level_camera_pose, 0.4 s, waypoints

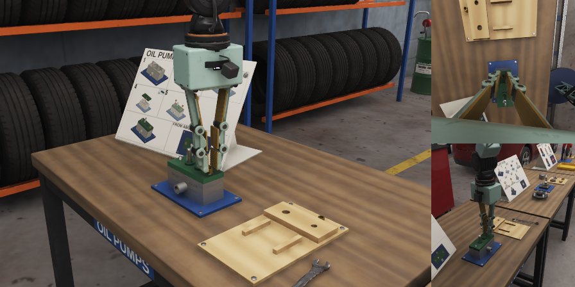R -16 360 886, 0 100 0, -88 0 -47, 18. Base. Camera 467, 0 34 94, 100 1 0
R496590471500600500412500453018 B500500500

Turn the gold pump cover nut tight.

R496590471500600500459500409018
